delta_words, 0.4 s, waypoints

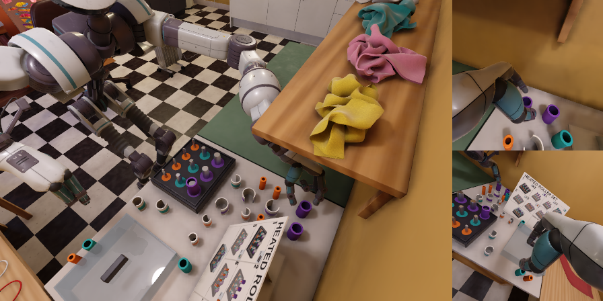R -396 479 254, 1 100 -1, 87 -1 -50, 29, tips 21 24 153, 22 91 155, 9 55 92. L 223 631 300, -2 78 -63, -100 -1 1, 30, tips 22 -23 153, 22 -93 155, 9 -54 93. Base. Camera 722, -3 78 62, 100 3 0

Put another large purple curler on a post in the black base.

R right 0 tipaway 0 open 1t500499500i500500500m500500500 L right 2 down 2 near 3 tipnear 1 ccw 1t500500500i499499500m500500500
